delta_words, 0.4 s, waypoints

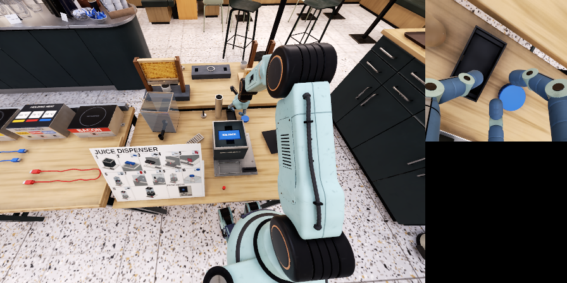R 155 657 621, -3 94 34, 100 0 9, 36, tips 0 -26 146, 22 13 147, -23 13 146. Base. Camera 739, 0 86 51, 100 0 0

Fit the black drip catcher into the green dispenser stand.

R down 6 tipaway 0 open 1t500500500i500500500m500500500
